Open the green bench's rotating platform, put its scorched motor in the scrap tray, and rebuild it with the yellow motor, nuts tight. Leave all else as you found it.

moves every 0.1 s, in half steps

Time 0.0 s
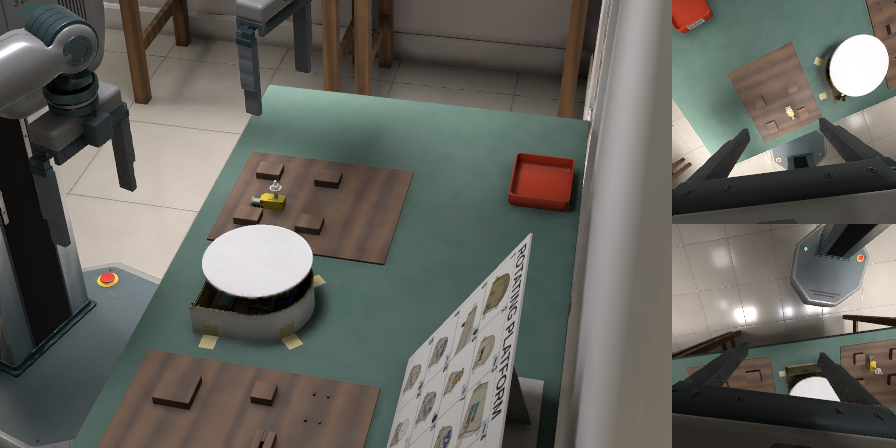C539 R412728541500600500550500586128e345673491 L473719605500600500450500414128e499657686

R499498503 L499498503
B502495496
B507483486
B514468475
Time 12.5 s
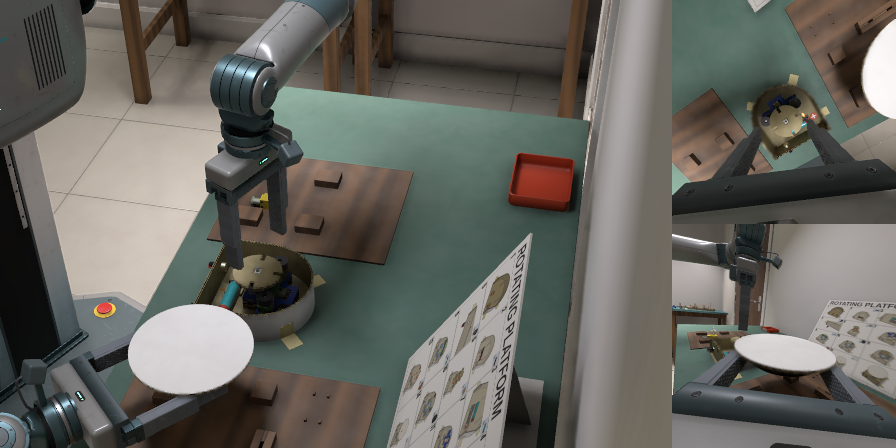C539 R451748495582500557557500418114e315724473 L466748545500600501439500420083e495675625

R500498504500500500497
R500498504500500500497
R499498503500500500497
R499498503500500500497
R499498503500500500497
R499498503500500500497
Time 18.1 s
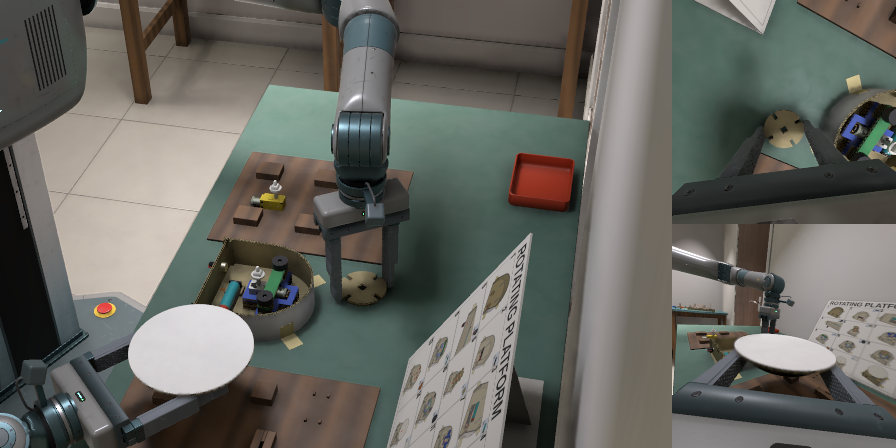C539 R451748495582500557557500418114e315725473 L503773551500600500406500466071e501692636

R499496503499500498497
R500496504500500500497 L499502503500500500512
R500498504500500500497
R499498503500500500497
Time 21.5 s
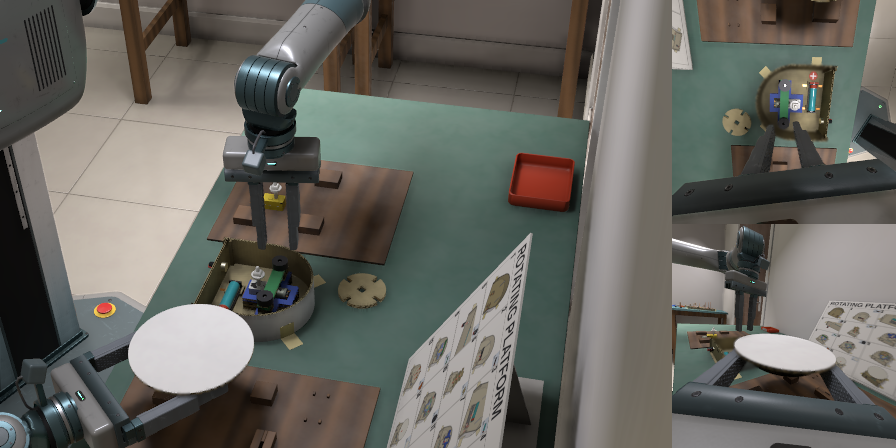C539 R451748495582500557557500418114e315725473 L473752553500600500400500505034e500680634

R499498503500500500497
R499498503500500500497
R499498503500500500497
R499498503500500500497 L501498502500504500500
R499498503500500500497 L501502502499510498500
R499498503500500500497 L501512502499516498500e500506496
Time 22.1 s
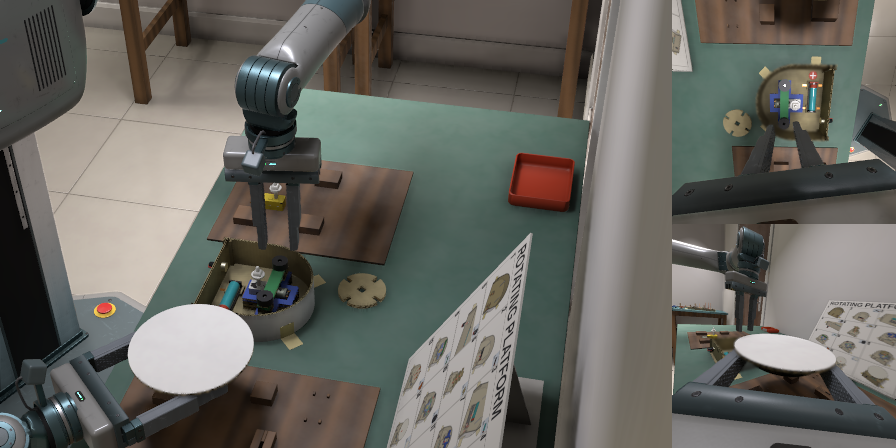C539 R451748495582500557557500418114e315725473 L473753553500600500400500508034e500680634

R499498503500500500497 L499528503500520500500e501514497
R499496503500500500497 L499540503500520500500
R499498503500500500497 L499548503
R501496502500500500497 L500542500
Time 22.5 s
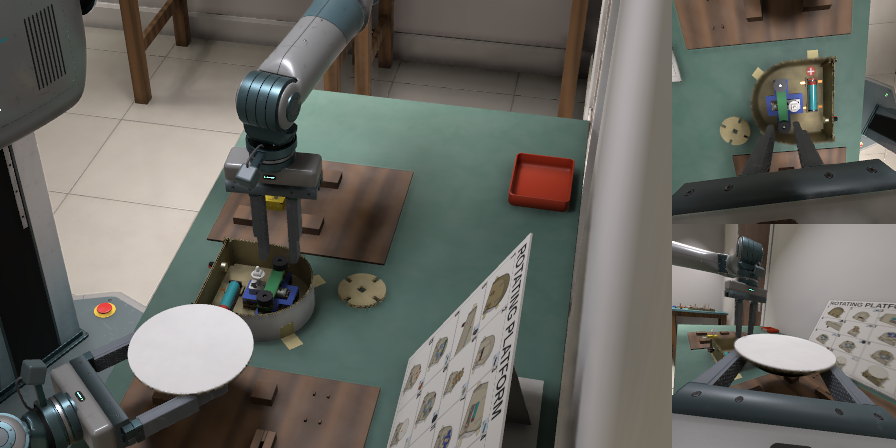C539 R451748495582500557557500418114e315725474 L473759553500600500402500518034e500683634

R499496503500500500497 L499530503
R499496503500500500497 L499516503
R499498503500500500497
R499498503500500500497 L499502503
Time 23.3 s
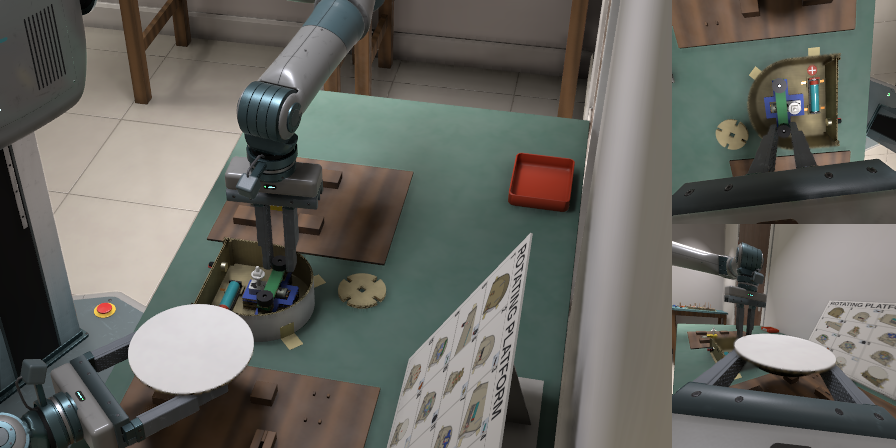C539 R451748495582500557557500418114e315725474 L473762553500600500402500518023e500685634

R499496503500500500497
R499498503500500500497
R499498503500500500497
R499498503500500500497
R499498503500500500497
R499496503500500500497
R499496503500500500497
R499496503500500500497 L499498503500494500500
R499498503500500500497 L499498503500458500500
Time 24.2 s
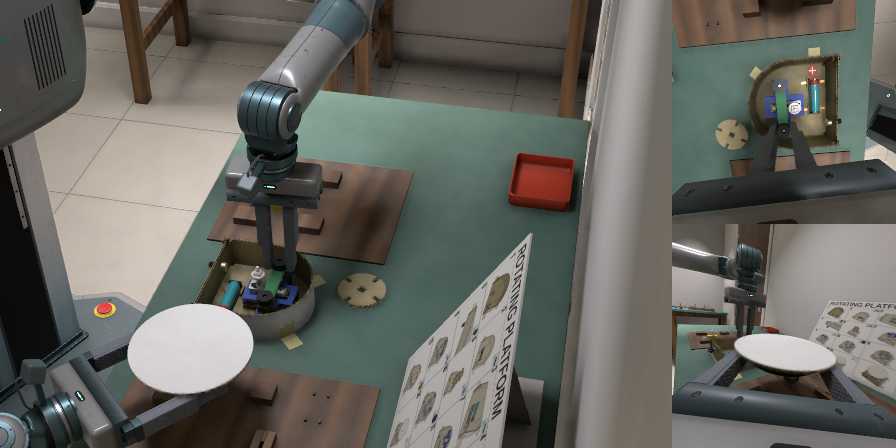C539 R451748495582500557557500418114e315725474 L473762553500600499401500517023e500685634

R499498503500500500497 L499498503500412500500
R499498503500500500497 L499498503500374500500
R502498504500500500497 L499498503500356500500e499494498
R502498504500500500497 L499498503500350500500
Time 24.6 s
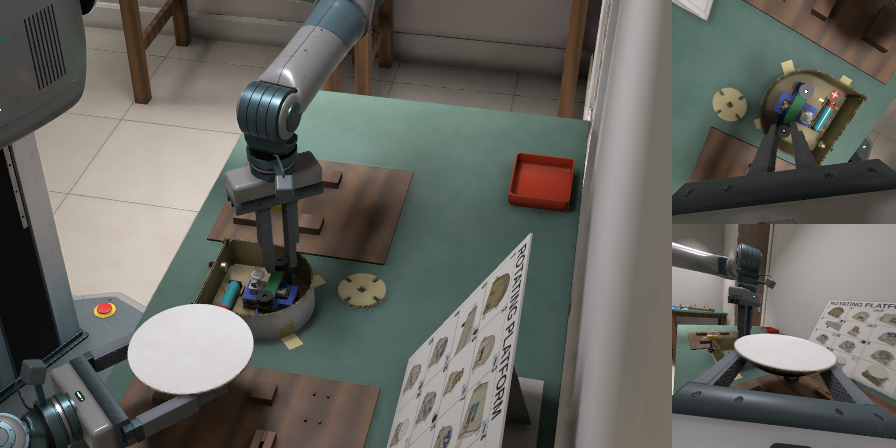C539 R451748495582500557557500418114e315725474 L473762553500600500412500452023e500685634

R499498503500500500497 L499498503498348501500
R499498503497500499497 L499498503498348501500
R499496503497500499497 L499498503498348501500e499496498
R499496503500500500497 L499498503498348501500
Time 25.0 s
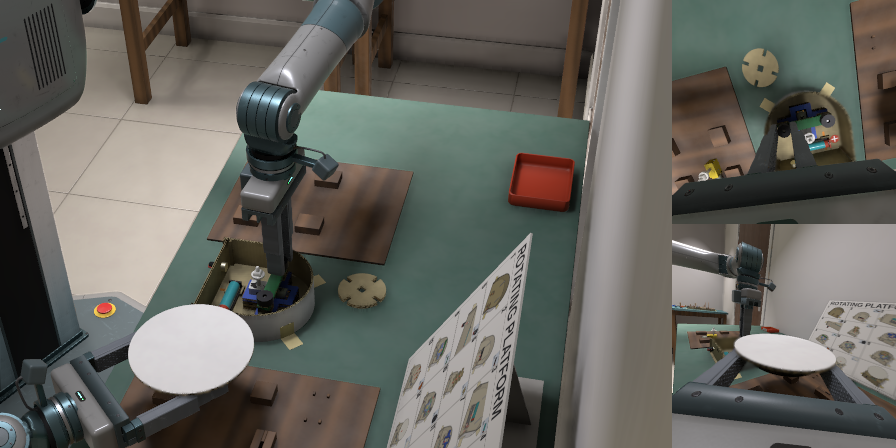C539 R451748495582500557557500418114e315725474 L473762553501600500478500403023e500684633

R499496503500500500497 L498498501498348501500
R499498503500500500497 L498498501498348501500e499496498
R499498503500500500497 L498498501498348501500
R499498503500500500497 L498498501498348501500
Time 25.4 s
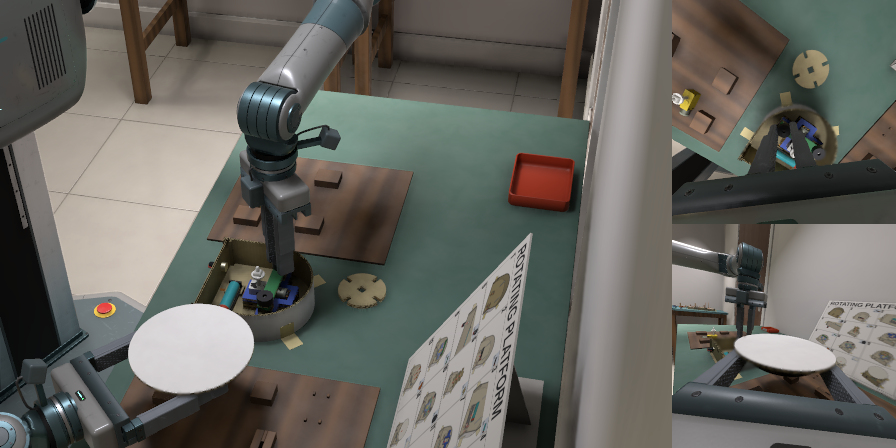C539 R451748495582500557557500418114e315725474 L473762553500600501558500419023e500683633

R499498503500500500497 L498498501497348499500e499494498
R499498503500500500497 L498498501497348499500
R499498503500500500497 L500498500497348499500
R499496503500500500497 L500498500497348499500e498494496
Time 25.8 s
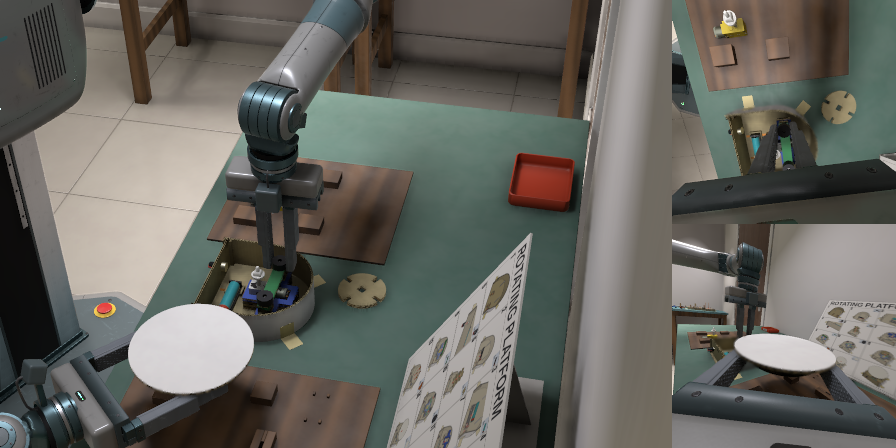C539 R451748495582500557557500418114e315725474 L473762553500600501600500490023e499682633

R499496503500500500497 L500498500497348499500
R499496503500500500497 L500498500499348498500
R499498503500500500497 L500498500499348498500e497490495
R501498502500500500497 L501498502499348498500
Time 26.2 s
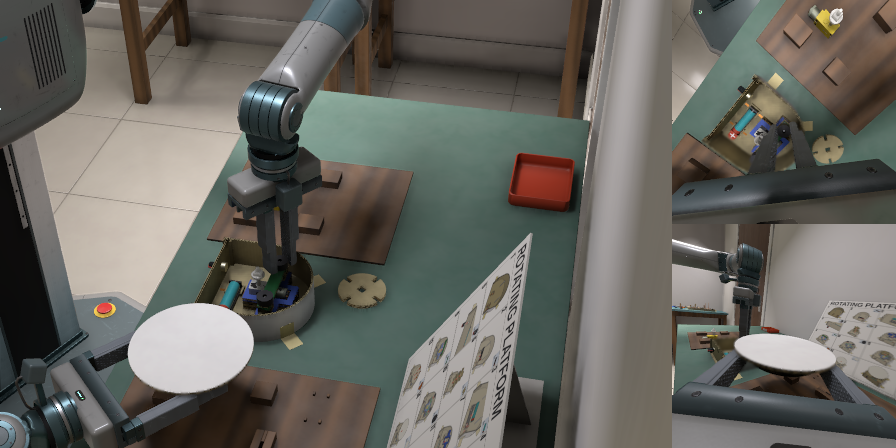C539 R451748495582500557557500418114e315725474 L473762553499600500573500568023e499680633

R501498502500500500497 L501498502499348498500
R501498502500500500497 L501498502499348498500e496488493
R499498503500500500497 L501498502500348500500
R499498503499500498497 L501498502500348500500
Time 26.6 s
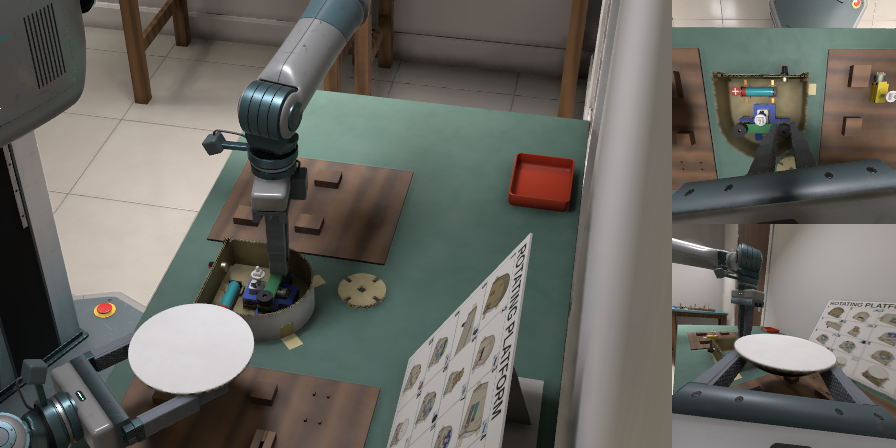C539 R451748495582500557557500418114e315725474 L473762553500600499497501600023e499678633

R499498503499500498497 L501498502500348500500
R499498503500500500497 L501498502500350500500e494484494
R499498503500500500497e505496497 L501498502500378500500
R499498503498500501497e505494497 L501498502500424500500
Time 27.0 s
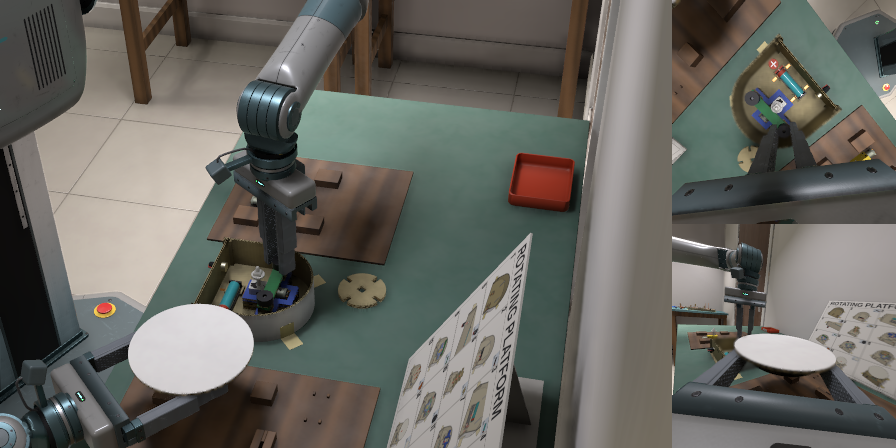C539 R451748495582499557557500418114e315725474 L473762553500600499428501570023e499676633

R498496501498500501497 L501498502500464500500
R499498503500500500497
R499498503500500500497
R499498503500500500497
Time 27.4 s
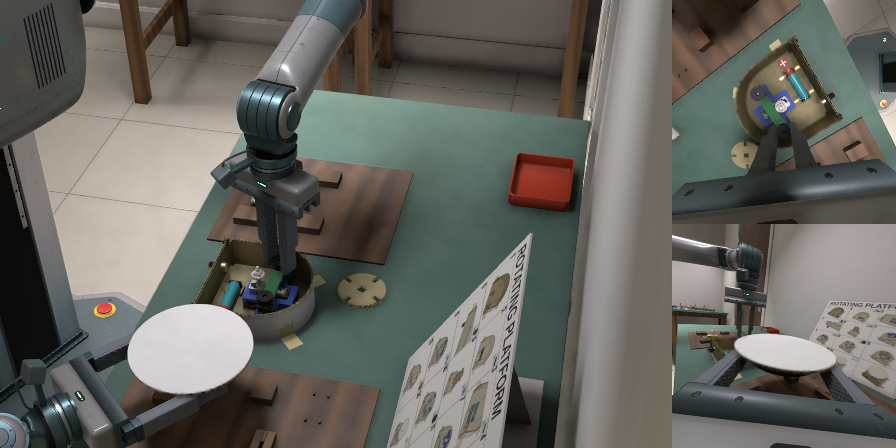C539 R451748495582500557557500418114e315724473 L473762553500600499422501563023e498675632

R501496502500500500497 L501498502500512500511
R501498502500500500497 L501498502500552500500
R499498503500500500497 L499498503500596500500
R499498503500500500497 L499498503500630500500
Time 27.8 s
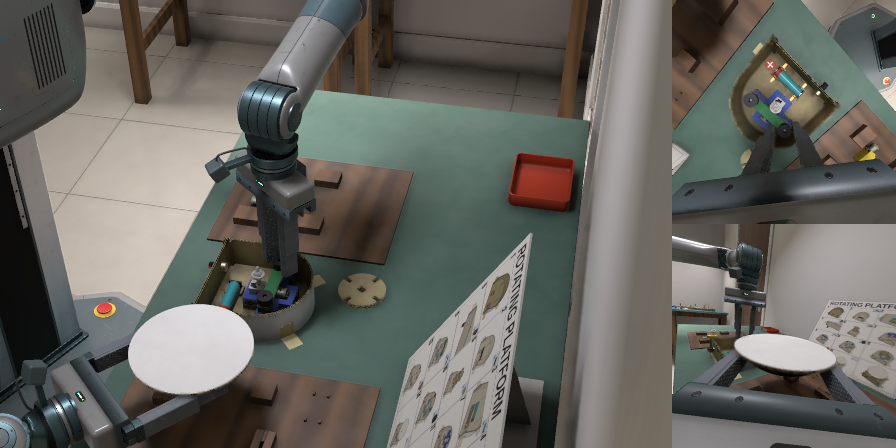C539 R451748495582500557557500418114e316724473 L473762553500600500445500584034e499676633

R499496503500500500497 L499498503500644500500
R499496503500500500497 L499498503500648500500
R499498503500500500497 L500500504499650498500
R499498503500500500497 L499498503499650498500
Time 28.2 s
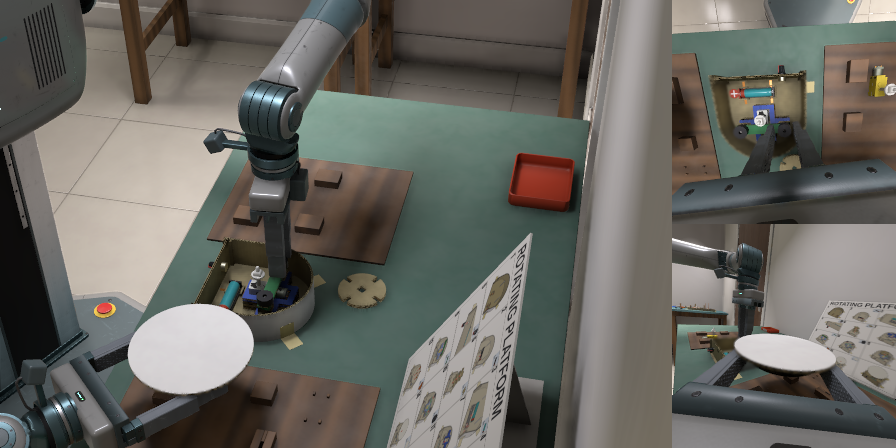C539 R451748495582500557557500418114e315724473 L473762553500600499524501597034e499679633

R499498503500500500497 L499498503499650498500e500512496
R499498503500500500497 L499498503500650500500
R499498503500500500497 L499498503500650500500
R500498504500500500497 L499498503500652500500
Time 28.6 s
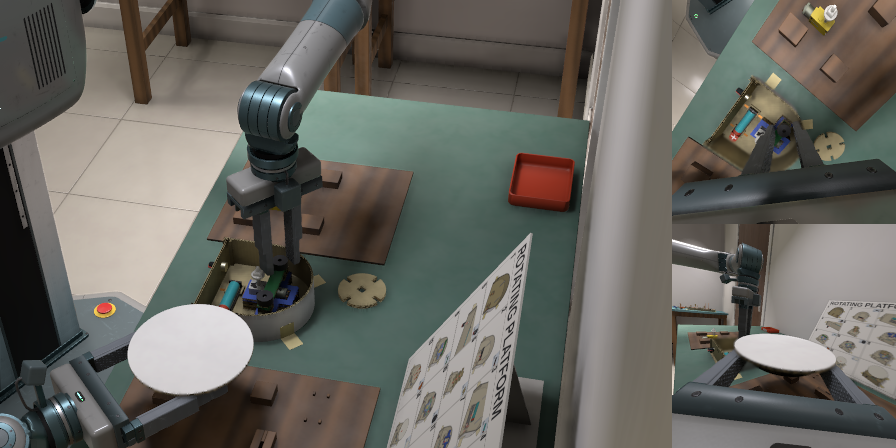C539 R451748495582500557557500418114e315724473 L473762553500600500588500547034e499680633

R500496504498500501497 L499498503499652498500e500506500
R500496504498500501497 L499498503499650498500
R499496503499500498497 L499498503499650498500
R499498503499500498497 L499498503500650500500
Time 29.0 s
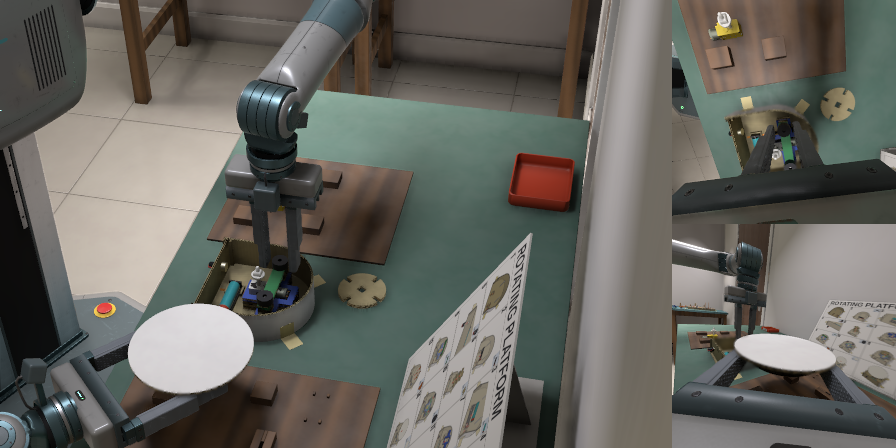C539 R451748495582500557557500418114e315724473 L473762553500600499594499465034e500681633

R499498503500500500497 L499500503500650500500
R499498503500500500497 L499500503500650500500e499508494
R499496503500500500497 L499498503500650500500
R499496503500500500497 L499498503500650500500
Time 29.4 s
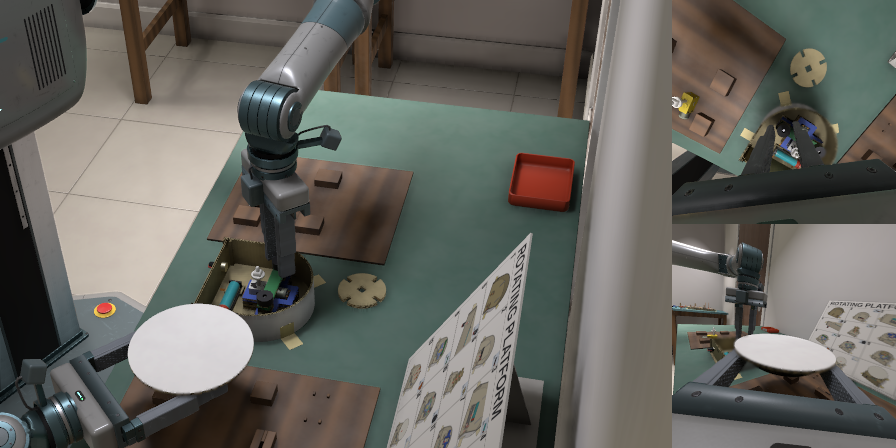C539 R451748495582500557557500418114e315724473 L473762553500600500537500407034e500683634

R499498503500500500497 L499498503499650498500
R501498502500500500497 L499498503499650498500
R501498502500500500497 L501498502499652498500
R499498503500500500497 L501498502502652499500e498506492
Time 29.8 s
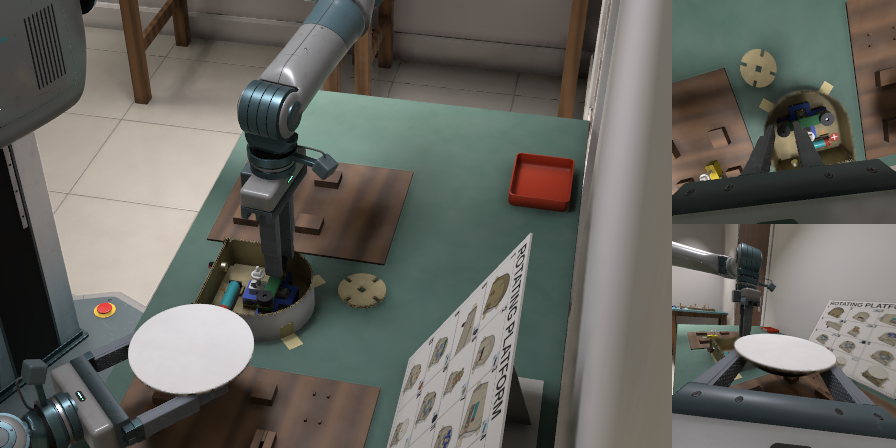C539 R451748495582500557557500418114e315724473 L473762553500600499455499411034e500684634

R499498503500500500497 L499498503502650499500
R499498503500500500497 L499498503502650499500
R499498503500500500497 L499500503500650500500
R499496503500500500497 L499500503500648500466
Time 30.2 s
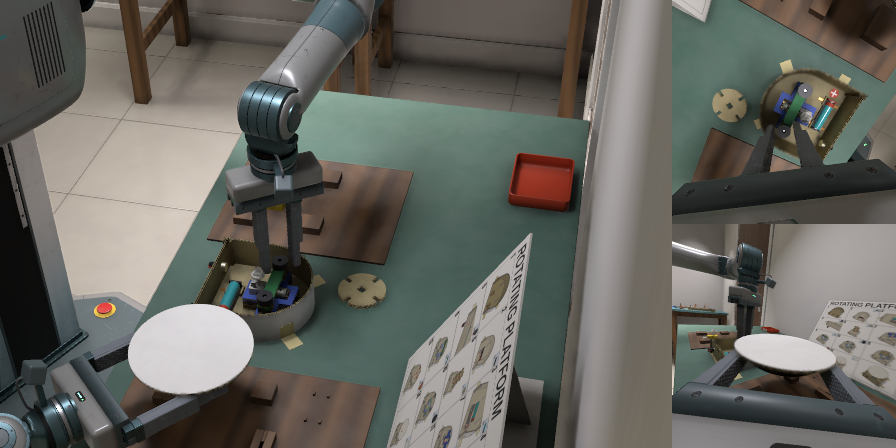C539 R451748495582500557557500418114e316724474 L473762553500600500404500474034e500685633

R499496503500500500497 L499498503499618498500
R499496503500500500497 L499498503499574498500
R499498503498500501497 L499498503499500498500e498496496
R499498503497500499497 L499498503500432500500e497490495
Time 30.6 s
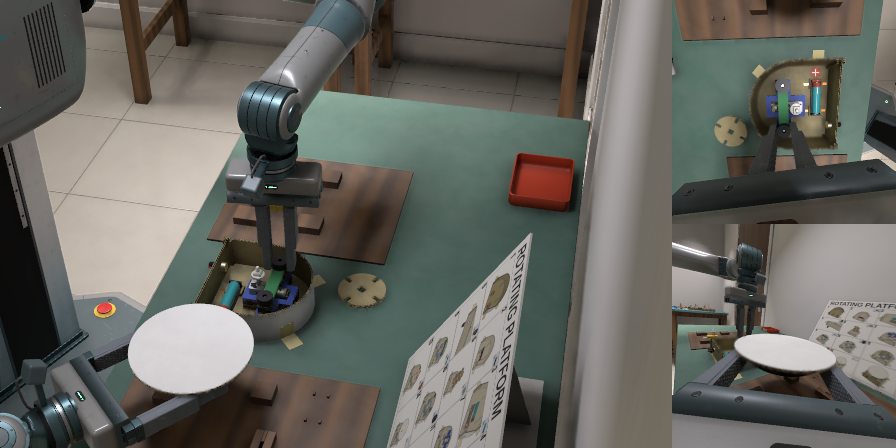C539 R451748495582500557557500418114e316724474 L473762553500600500400500507023e500686634

R499498503499500498497 L499498503500382500500
R499496503500500500497 L499498503500360500500
R499496503500500500497 L499498503500352500500
R499498503500500500497 L499498503500348500500
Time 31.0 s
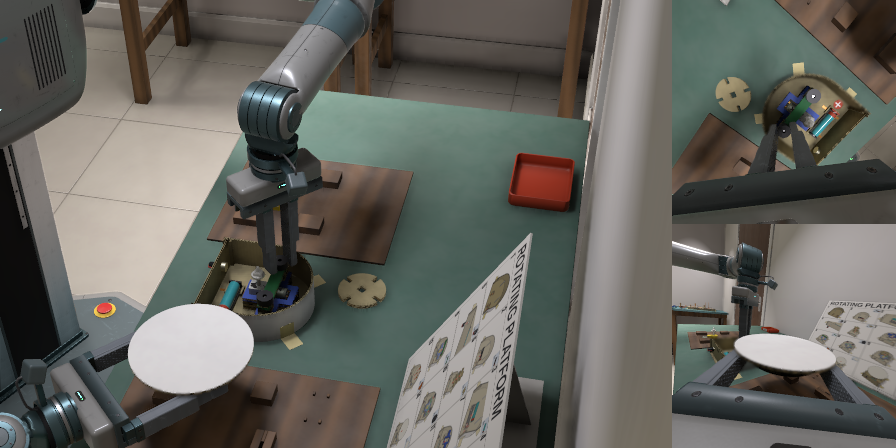C539 R451748495582500557557500418114e315724473 L473762553500600500423500437023e500684633

R499498503500500500497 L499498503500348500500
R499498503500500500497 L499498503500348500500
R499496503500500500497 L499498503498348501500e498492496
R499498503500500500497 L499498503498348501500
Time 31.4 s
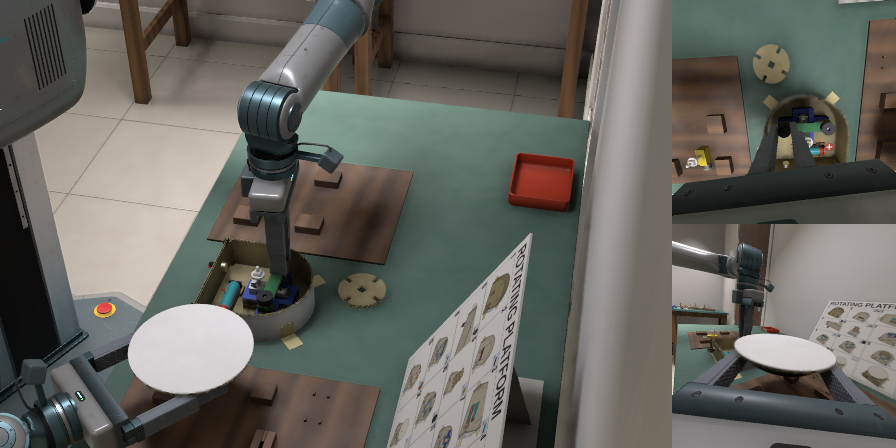C539 R451748495582500557557500418114e315724473 L473762553500600500497500400023e500684633

R499498503500500500497 L499498503498348501500
R499498503500500500497 L498498501498348501500
R500498504500500500497 L498498501498348501500
R500496504500500500497 L498498501498348501500e498492496
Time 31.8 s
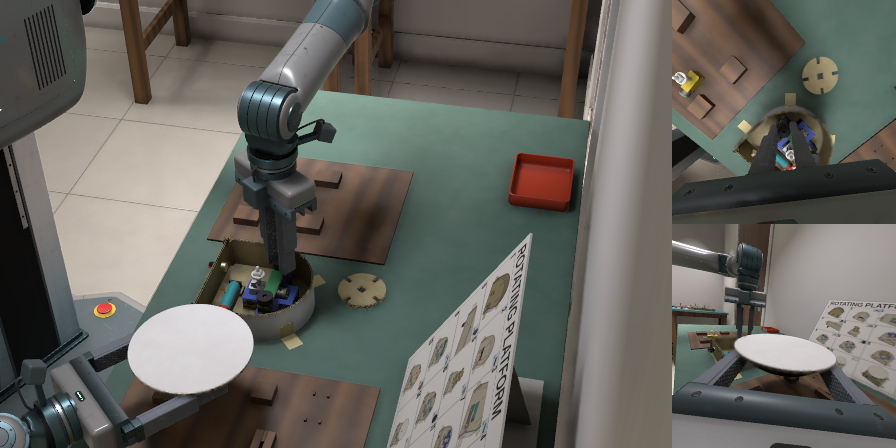C539 R451748495582500557557500418114e315724473 L473762553500600500573500431023e500683633

R499496503500500500497 L498498501498348501500
R501496502500500500497 L498498501498348501500
R501498502500500500497 L500498500498348501500
R499498503500500500497 L500498500500348500500
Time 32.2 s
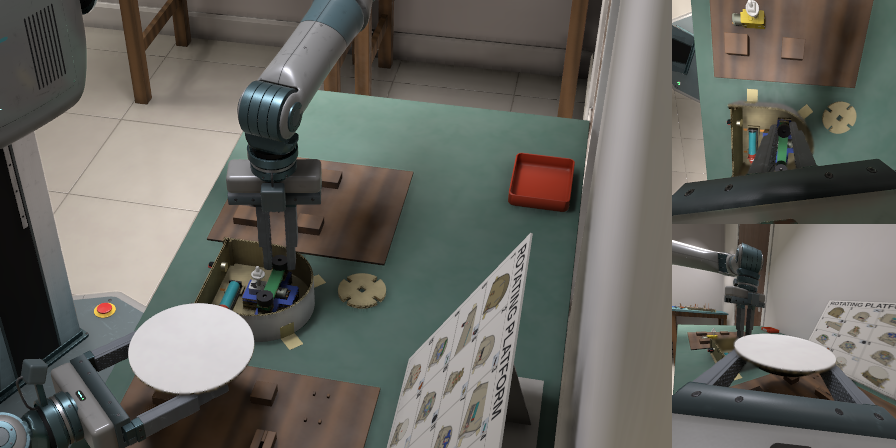C539 R451748495582500557557500418114e315724473 L473762553500600500600500509023e499681633

R499498503499500498497 L500498500500348500500
R498498501499500498497 L500498500500348500500e497490495
R499498503500500500497 L500498500497348499500
L500498500499348498500
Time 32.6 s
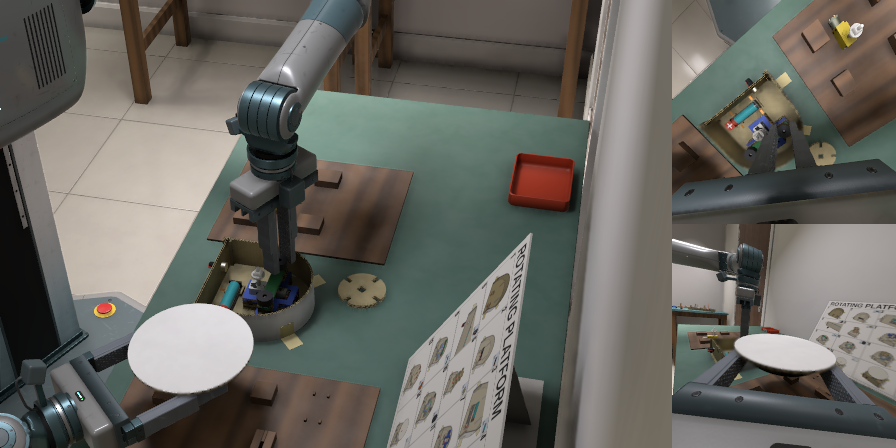C539 R451748495582499557557500418114e315724474 L473762553500600500559500581023e499679633

R499498503498500501497 L501498502499348498500
R501498502498500501497 L501498502500348500500e497486499
R500498500500500500497 L501498502500346500500
R499498503500500500497 L501498502500346500500
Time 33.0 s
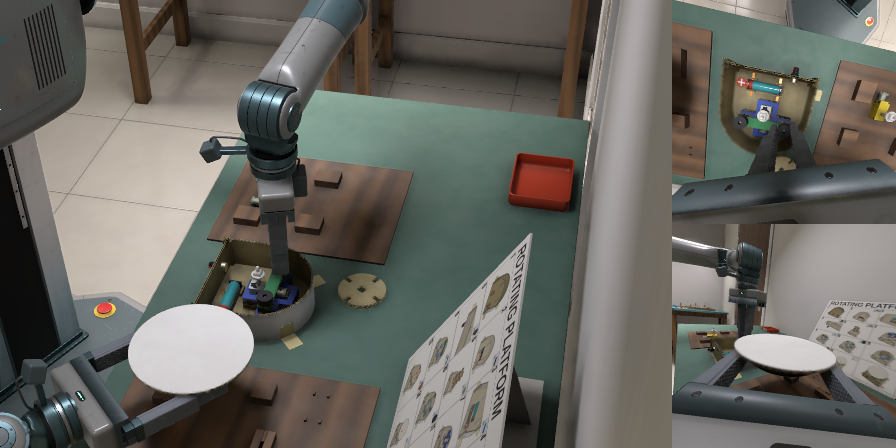C539 R451748495582500557557500418114e315724473 L473762553500600500478500598023e499677633

R499496503500500500497 L501498502500348500500
R499496503500500500497 L501498502500374500500
R499498503500500500497 L501498502499418498500
R499498503500500500497
